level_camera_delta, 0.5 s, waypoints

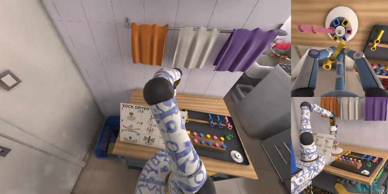R 156 616 510, -6 100 3, 81 7 -58, 6, tips 0 -18 147, 6 4 146, -5 4 146. Base. Camera 797, 0 74 67, 100 0 0

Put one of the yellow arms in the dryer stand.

R475519502499505502494t500515493i484489488m517490489 B500500500
